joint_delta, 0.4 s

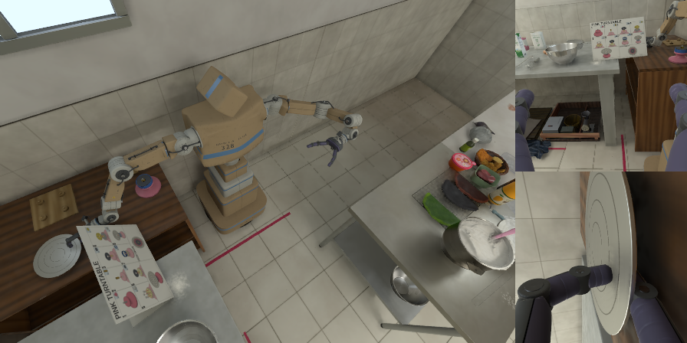R joints 25 95 -98 66 7 -44 -21, 122 -954 30, 14 -96 -25, -3 24 -97, 0, tips 0 3 131, 0 18 157. L joints 82 60 -53 65 -84 67 116, 435 294 282, 8 -99 -7, -100 -7 -5, 126, tips 0 75 146, 0 -74 147. Torso joints 412. Base. Camera 801 -418 1235, -40 34 -85, 55 83 7

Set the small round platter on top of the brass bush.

R500523506528504496489500t500518481i500492499 B500500500
